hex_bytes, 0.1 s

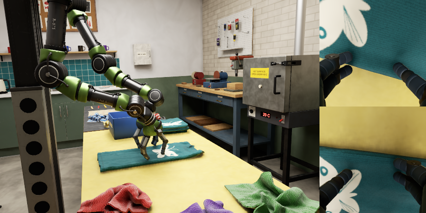R -38 385 1008, 3 100 0, -88 2 -47, 62, tips 0 -40 146, 12 39 147, -12 39 147. L -82 386 1148, 2 100 1, -88 2 -47, 61, tips 0 40 146, 12 -39 147, -12 -39 146. Base. Camera 1227, -1 17 99, 100 4 0

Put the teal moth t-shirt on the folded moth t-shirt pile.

7FB7FF8228008008008108008008008008008008008008007FE803821800800800829800800800800800800800800800800800800
